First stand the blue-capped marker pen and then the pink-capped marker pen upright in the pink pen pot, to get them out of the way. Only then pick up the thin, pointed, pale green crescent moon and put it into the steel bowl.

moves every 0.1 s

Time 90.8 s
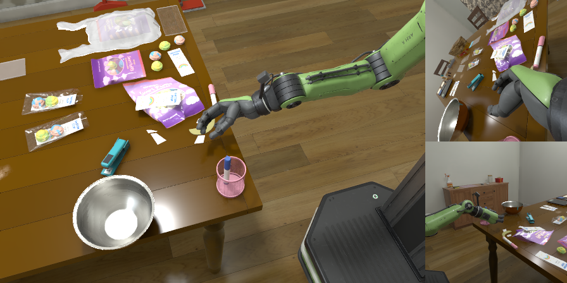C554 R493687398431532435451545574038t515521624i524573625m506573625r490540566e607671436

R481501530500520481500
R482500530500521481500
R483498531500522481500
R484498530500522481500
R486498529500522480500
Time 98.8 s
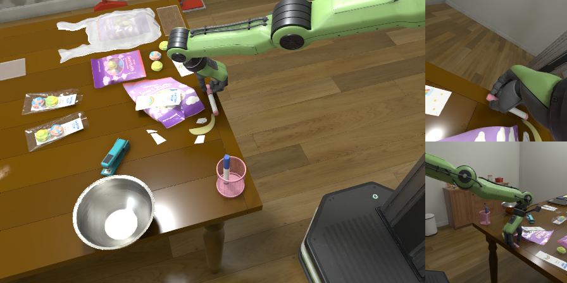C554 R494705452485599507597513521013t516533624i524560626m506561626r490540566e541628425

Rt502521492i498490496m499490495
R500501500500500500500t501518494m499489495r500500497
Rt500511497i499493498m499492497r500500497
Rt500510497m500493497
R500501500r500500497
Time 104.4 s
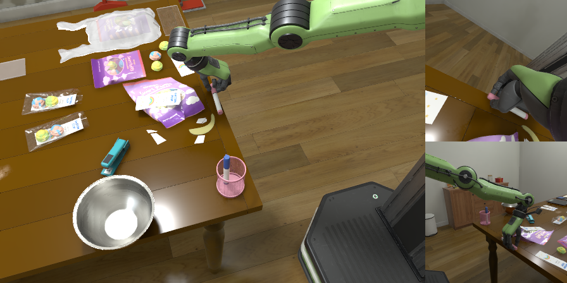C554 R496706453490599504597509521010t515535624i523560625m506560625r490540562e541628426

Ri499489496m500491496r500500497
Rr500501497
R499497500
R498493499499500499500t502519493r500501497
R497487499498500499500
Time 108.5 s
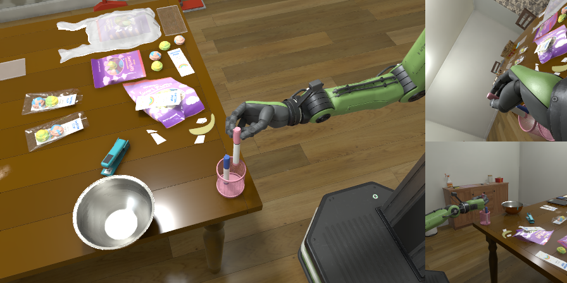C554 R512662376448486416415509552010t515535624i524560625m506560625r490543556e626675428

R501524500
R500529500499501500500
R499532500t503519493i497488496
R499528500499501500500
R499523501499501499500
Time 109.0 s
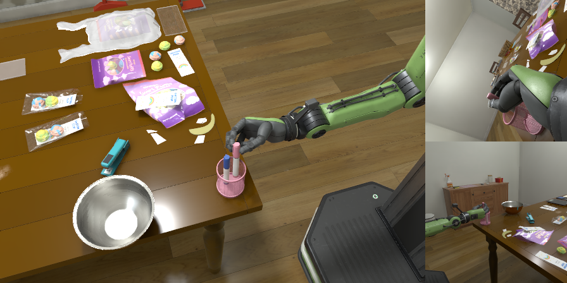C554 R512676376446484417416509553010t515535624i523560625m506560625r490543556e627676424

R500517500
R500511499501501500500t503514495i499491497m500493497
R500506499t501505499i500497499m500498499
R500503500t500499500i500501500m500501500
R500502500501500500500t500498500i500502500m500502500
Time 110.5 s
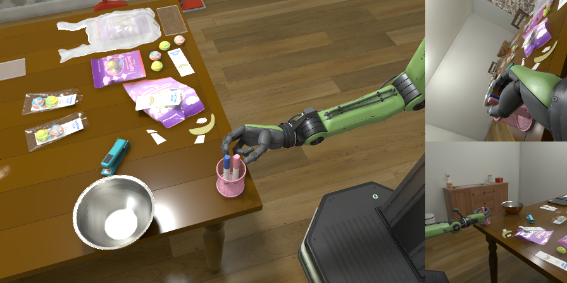C554 R511682376445486417416509554042t515519624i523575626m507575625r490540565e627677422

R501499501502500499500
R502498504505500497500
R503498507509500496500
R503498507510499495500
R502498506508500496500
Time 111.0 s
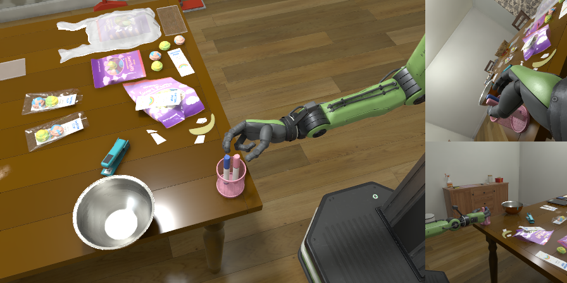C554 R512682378445498416416507554042t515518624i523575626m507576625r490540566e628675427

R501499503504500498500
hold
R500500499
R500500499500500500500
hold
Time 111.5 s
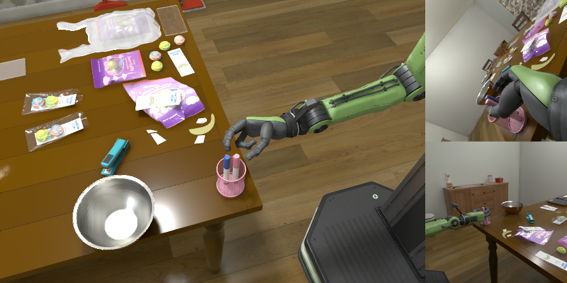C554 R513682379446502416416507554042t515518624i523575626m507576625r490540566e628675429

hold
hold
Rt500499500i500501500m500499500
Rt500493501i499509501m499491497
Rt500482502i496520501m498475480
Rt500475500i494522500m499470459
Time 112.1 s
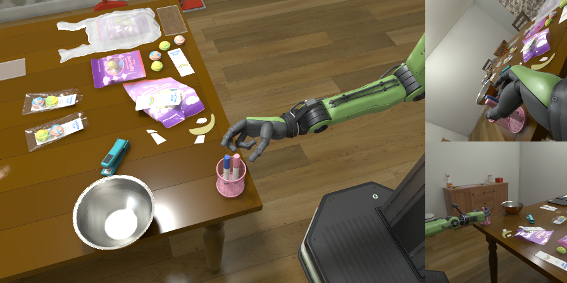C554 R513682379446502416416507554053t515505626i521591627m505556611r490540566e628675429

Rt500478498i494517498m501480460
Rt500487497i495511497
Rm501498491
Rm500500495
Rm500501496
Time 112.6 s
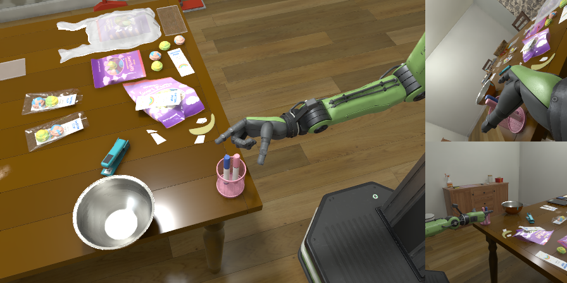C554 R513682379446502416416507554071t515488623i515606624m506543576r490540566e628675429

R498499501502500499500t500512501i500492501
R495498503506500497500t500516501i500489502
R492495506510500495500t500514498i500486500
R489493508514501493500t500510492i500487492
R487492510518502492500t501512485i500488487
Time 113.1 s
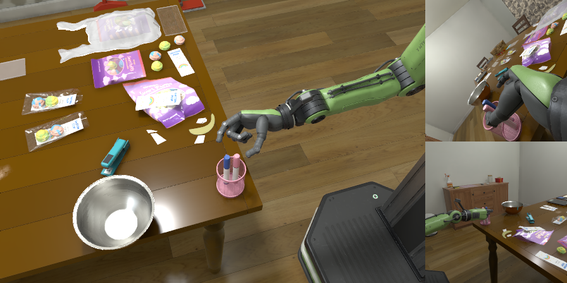C554 R509681382445520419418504556041t515508619i515585620m506544575r490540566e625674433

R485491512520502491500t501510485i501489484
R485490514520503490500t501511490i501490490
R486489515521504490500t501510496i502490496
R486488516521504490500t501506498
R487488518521504490500t501508500i501495500
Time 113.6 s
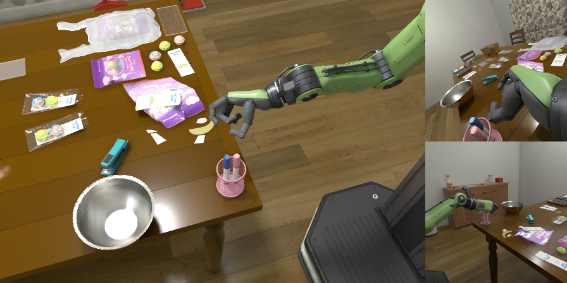C554 R502676390448557437421496561019t517523606i517570608m506544575r490540566e611673437

R488487519521504489500t500504500
R488486521522504488500t499498500i500497499m500500499
R488484523522503486500t500498500i500497500m500500499
R489483526522503485500t501502500m500499500
R489480529522502483500m500500501
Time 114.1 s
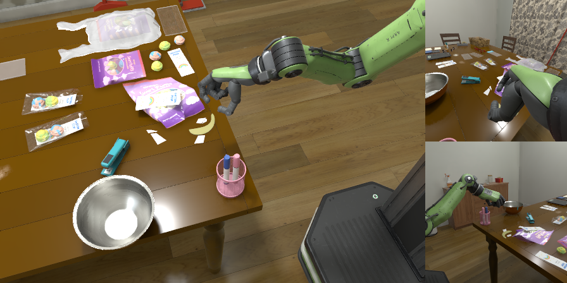C554 R496669403463587469423490562014t517526607i517566608m506543574r490540566e591670436

R490479531521502482500t500503499i500496499m500500499
R492479530518501482500t500501500i500499500m500501500
R495483526514500485500t500502499i501497499m500500499r500500499
R498487519510499489500t500500501i500501500m500500501r500500501
R499492513506500493500t500499500r500500501
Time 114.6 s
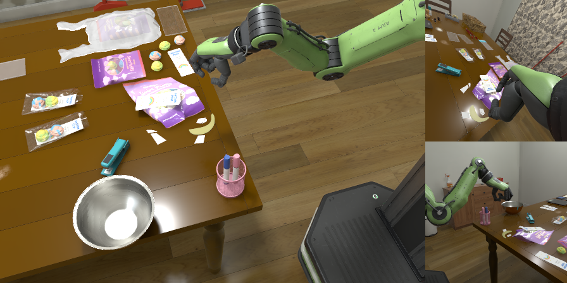C554 R494661417487599494420494560010t517529606i518565607m506543574r490540566e571661434

R499495507503500496500t500499500
R500498503
hold
hold
hold
R500501500
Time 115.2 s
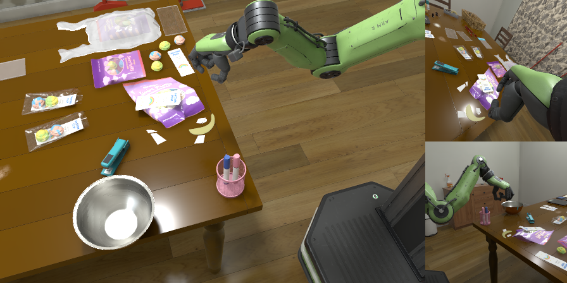C554 R494660418490599495420495560012t517528606i518565608m506543574r490540566e569659434

R500505500e500506500
R500511500e499513500
R500517500e499519500
R499522500e501521500
R500526499e504523501
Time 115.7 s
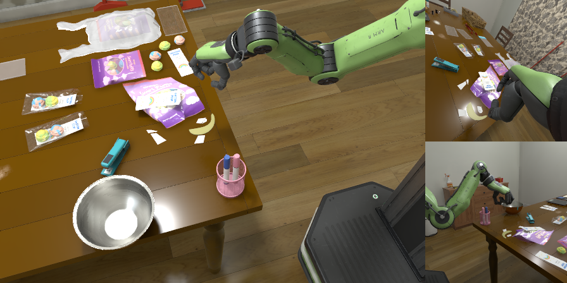C554 R493667418490599495420495560012t517528606i518565608m506543574r490540566e570666434

R500525499e503522500
R500521500e501521500
R500520500e500520500
R500519500e499520500
R500519499e499521500
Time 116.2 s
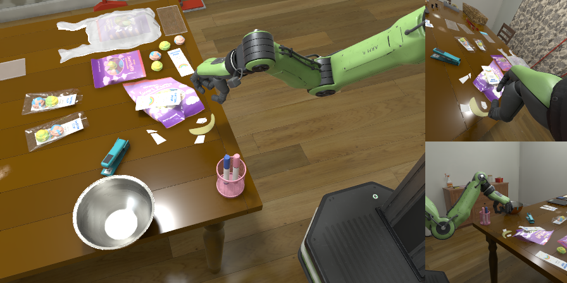C554 R494680418490599495420495560012t517528606i518565608m506543574r490540566e570678434

R500520499e500521500
R500521500e501521500
R500520500e500520500
R500520500e500520500
R500520500e500520500
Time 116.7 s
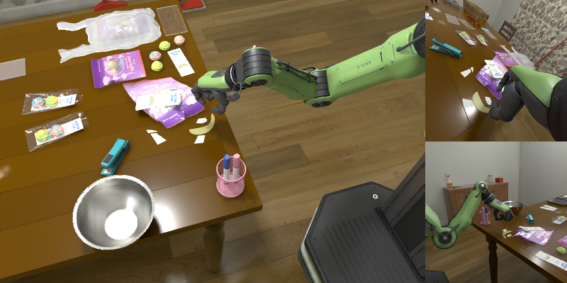C554 R494690418490599495420495560012t517528606i518565608m506543574r490540566e570689434

R500519500e500520500
R500519500e500520500
R500520500e500521500
R500520500e500521500
R500519500e499520500
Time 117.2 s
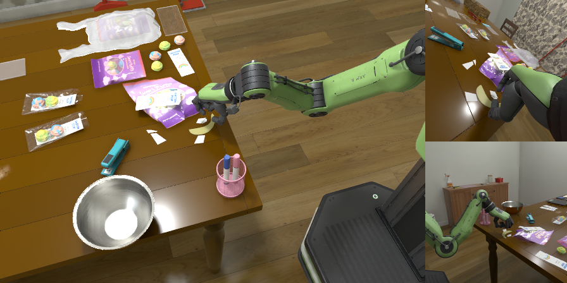C554 R494701418490599495420495560012t517528606i518565608m506543574r490540566e570699434

R500515499e497519499
R500509499e497513499
Re498505500
hold
hold
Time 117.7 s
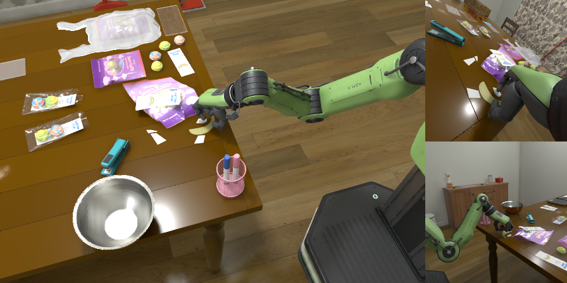C554 R493705418490599495420495560012t517528606i518565608m506543574r490540566e569705434

hold
hold
R500501500
R500503500
R500505500499501500500
R500506499
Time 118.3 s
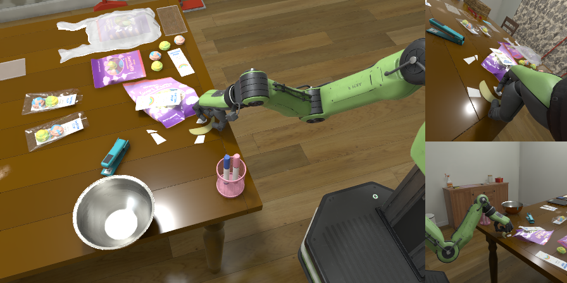C554 R493707418490599495421495561012t517528606i518565608m506543574r490540566e570705434

R499506499
R499506499499500500500
R500505500
R501505500
R500504500
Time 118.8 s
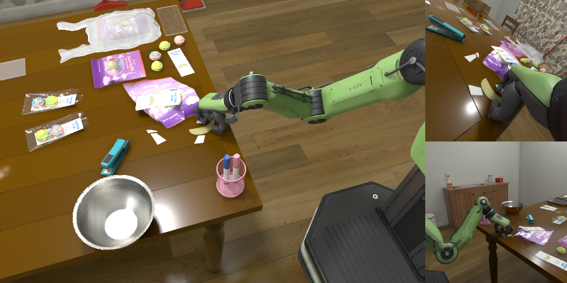C554 R493710418490599494421496561012t517528606i518565608m506543574r490540566e571706434

R500504500
R500503500
R500503500
R500503500
R500503500500501499500
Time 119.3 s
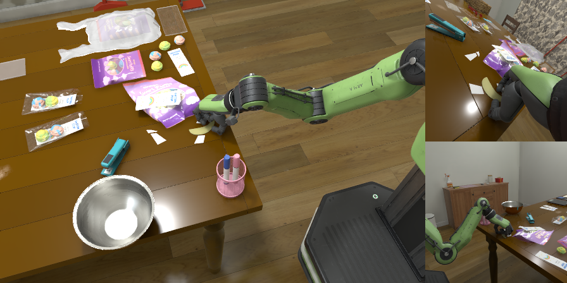C554 R493711418490599493421496561011t517528605i518565608m506543574r490540566e572706434

R500500500500500500500t500500501
hold
hold
Rt501499501
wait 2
Rt500505500i500495500
hold
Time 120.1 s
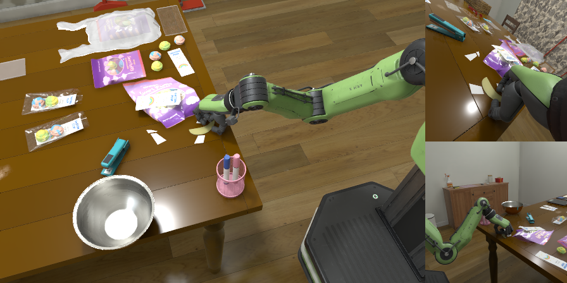C554 R493710418490599493421496561010t517529606i518564608m506543574r490540566e572706434

Ri501495500
Rt500501500
R500501501500501499500t500499499i500498498m500500499r500500499
Rt500501498i500496497m500500497r500500497
R499501500500500500500i500497498
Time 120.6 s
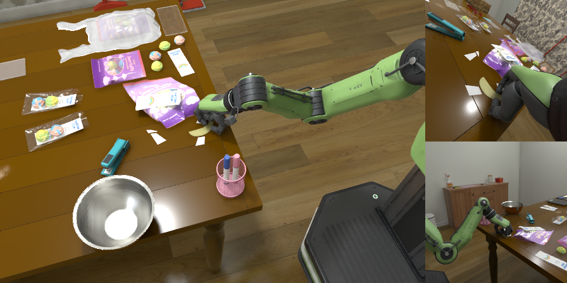C554 R493711418491599493421497562007t517531606i518561607m506543573r490540565e572706434

R500500500t501503499i501496499m500500497r500500497
Rm500500497r500500497
Rt500501500i500497499m500500497r500500497
Ri500497499m500500497r500501498
R500499500
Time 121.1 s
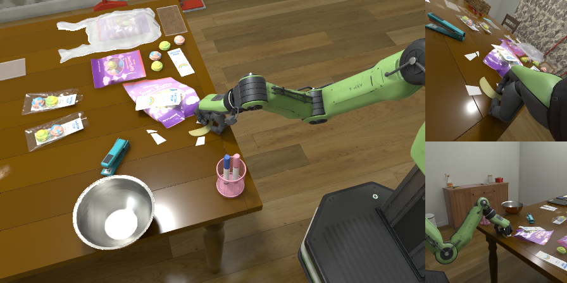C554 R493711418490599493421496561006t518532606i518561608m506544568r490541561e572706434

R500496500
R500493501500500501500
R500491501501500501500
R500491500501500501500
R500490499
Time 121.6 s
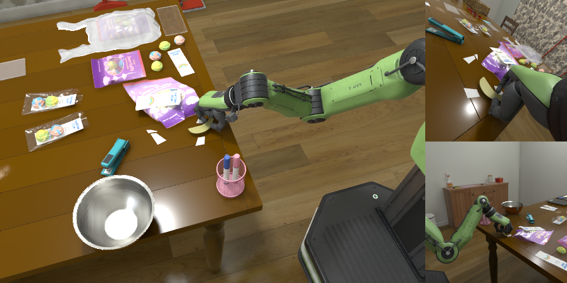C554 R493707418489599494421495561006t518532606i518561608m506543567r490541560e570705434

R500489499500500501500
R500489500
R500492500501500501500
hold
R500499500500500500500
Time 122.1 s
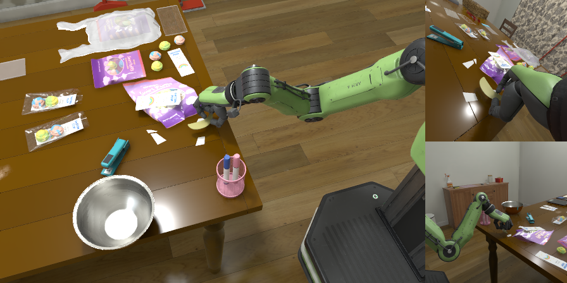C554 R493703418488599495421493561006t518532606i518561608m506543567r490541560e568704434

hold
hold
R498495499500499501500
R495489497500499502500
R491480495499498503500
R487472492499497504500
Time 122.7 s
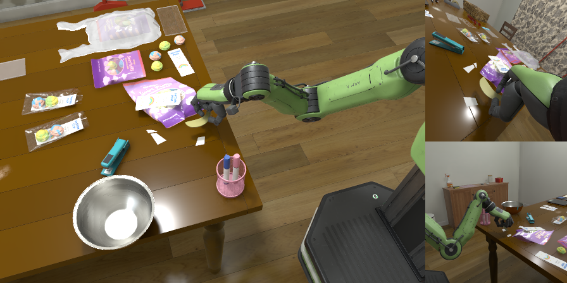C554 R491698417485599494420492560006t518532606i518561608m506543567r490541560e566702433

R483463489499496505500
R480459487498495506500
R477459483498494505500
R474462480498493504500
R471466475497492503500
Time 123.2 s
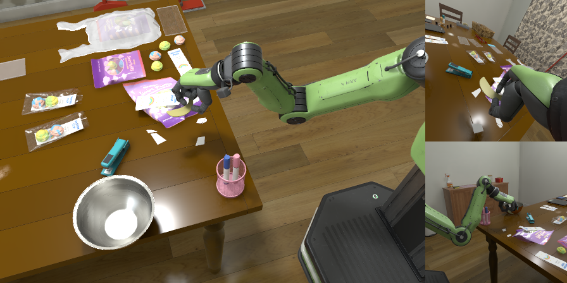C554 R481680410478597489416487553006t518532606i518561608m506543567r490541560e552692423

R469472471496491502500
R468481467496490500500
R467489463497490498500
R468497460497490496500
R469503459497490496500m500500501
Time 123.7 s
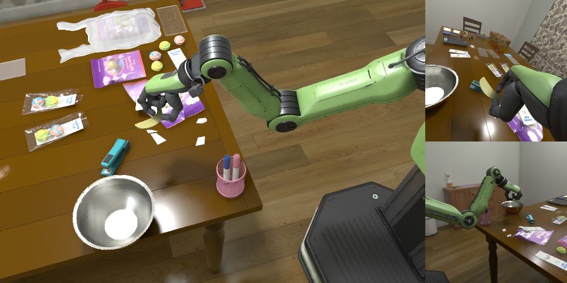C554 R463669390483596479407492537006t518532606i518561608m506543567r490541560e541680406

R471508458497491496500t499503498i501495498
R472512458498491496500m500501499r500501499
R474515457498491496500t499504498m500501498r500501498
R476519457498492496500
R478522458499493496500m500500498r500500498
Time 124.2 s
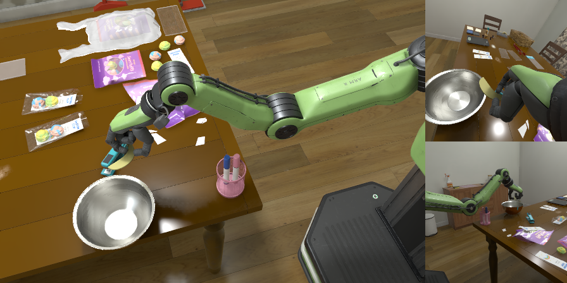C554 R449675368496596474402502521006t517532606i518561608m506544566r490542559e537667392

R481525461499493497500
R485529464499494499500
R488534467499494499500
R492538473500495500500
R495538479500496501500
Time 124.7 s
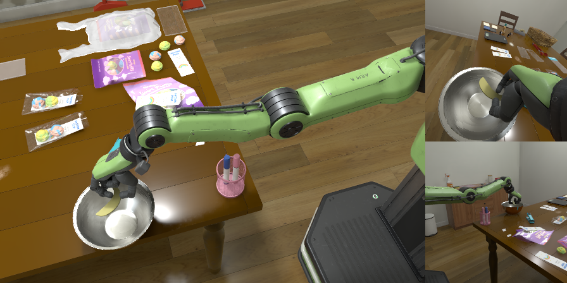C554 R442691349503596473401506509006t517532606i518561608m506544565r490542557e535654383

R498535487499498501500
R500528492499499501500
R501521495t501503499
R501515496500499501500t500502499i500497498
R500509498t500501500i500499500
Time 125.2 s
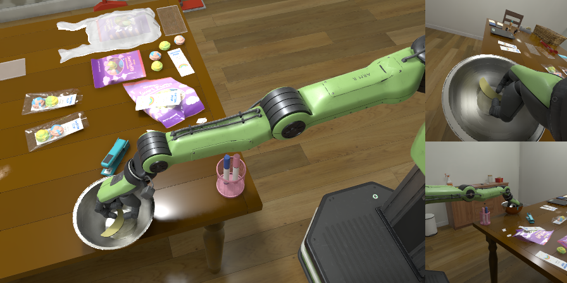C554 R442704344502596473400504506006t517532607i518561608m506544565r490542557e535651381

R500506499t500499500i500501500
Rt500498500i500503500e502503500
Rt500496500i500505500m500500501
R500501500500500500500t500498500m500499505r500499504
Ri500501500m500500506r500499505e502499500
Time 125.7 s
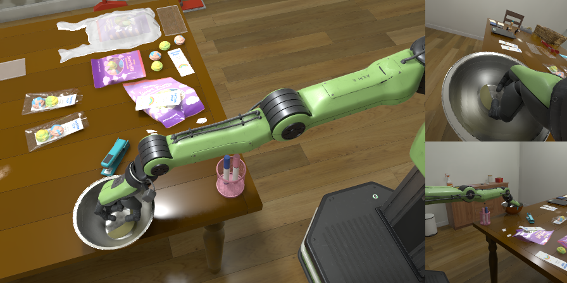C554 R442706344502596472400504506011t517529607i518565608m506544566r490542558e535652381

Rm500500506r500499506
Rm500500505r500499505
hold
R500497500
R500493500
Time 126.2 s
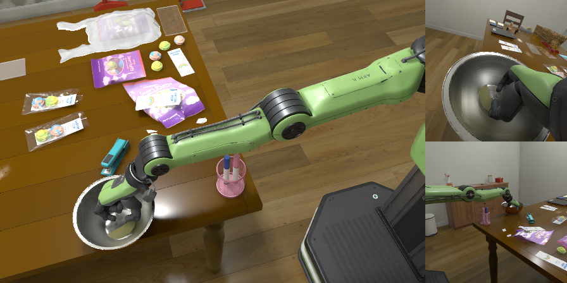C554 R442706344502596472400504506011t517529607i518565608m506543574r490540565e536652381

R500485500
R500478500
R500466500
R500455500
R501452500
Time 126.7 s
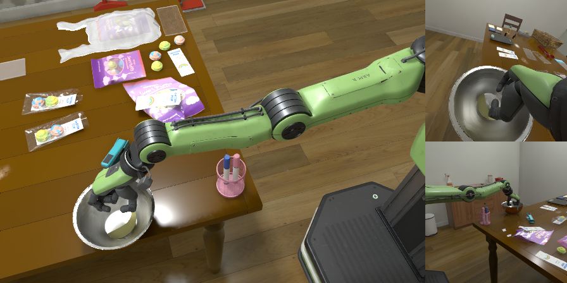C554 R442691344502596472400503506011t517529607i518565608m506543574r490540566e535651381

R501456500
R500466500
R500475500
R500487500
hold
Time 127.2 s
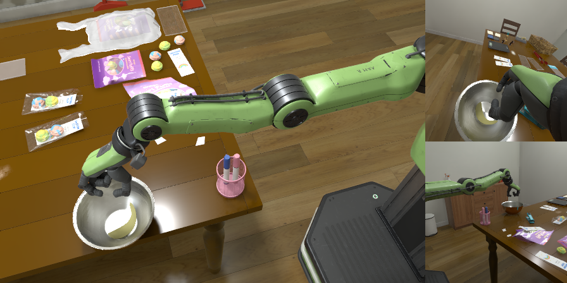C554 R442675344502596473400503506011t517529607i518565608m506543574r490540566e535641380

hold
hold
hold
hold
hold
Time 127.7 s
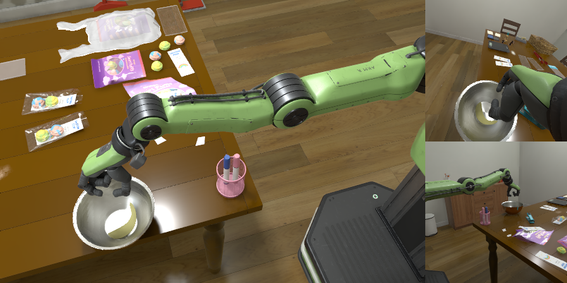C554 R442675344502596473400504506011t517529607i518565608m506543574r490540566e535641380

hold
hold
hold
hold
hold
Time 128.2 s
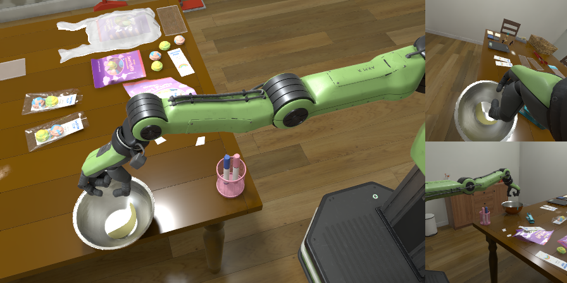C554 R442675344502596473400504506011t517529607i518565608m506543574r490540566e535641380

done
